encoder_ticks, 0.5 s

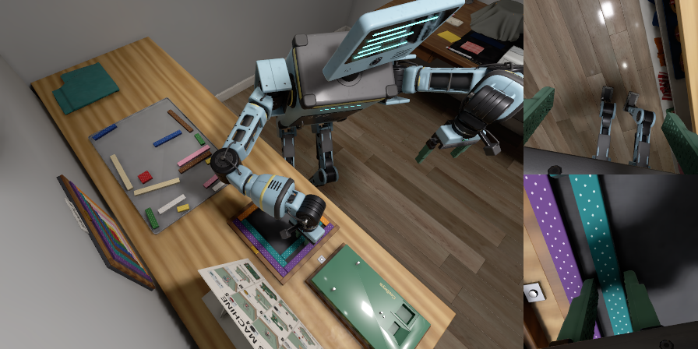R joints 110 41 -75 94 79 -94 109, 571 -227 27, 6 3 -100, -85 -52 -6, 28. L joints 156 37 -92 95 -61 105 -118, 479 183 295, 0 0 -100, 0 -100 0, 110. Torso joints 321. Base. Camera 853 -454 948, -52 12 -85, 19 98 3
3298,2519,1196,3117,2949,981,3287,28,3826,2468,999,3130,1353,3242,701,110,321,0,0,2048

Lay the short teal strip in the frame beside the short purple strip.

3274,2547,1223,3157,2913,1063,3294,28,3826,2467,999,3131,1353,3242,702,110,321,0,0,2048
